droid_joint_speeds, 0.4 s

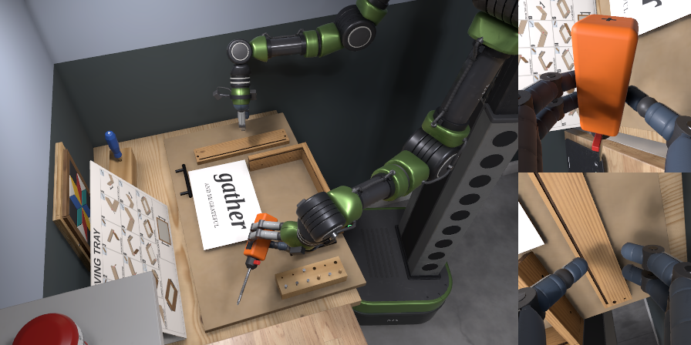R joints -8 23 68 35 -85 97, 601 -92 974, 0 -9 -100, 0 -100 9, 32, tips 0 -25 145, 12 24 147, -12 24 146. L joints 36 7 97 16 -105 -45, 545 403 1056, 72 -31 -62, -65 2 -76, 36, tips 0 26 144, 12 -27 146, -12 -27 146. Torso joints 827. Base. Camera 538 940 1951, 1 -64 -77, -100 1 -3

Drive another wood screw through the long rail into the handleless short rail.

[0.00, 0.00, 0.00, 0.00, 0.00, 0.00, 0.75, 0.000, 0.000, 0.000, 0.000, 0.000, 0.000, 0.000, 0.000, 0.000, 0.27, -0.17, 0.16, 0.59, -0.06, 0.28, 0.83, 0.000, 0.000, 0.000, 0.000, 0.000, 0.000, 0.000, 0.000, 0.000, 0.000, 0.000, 0.000, 0.000]
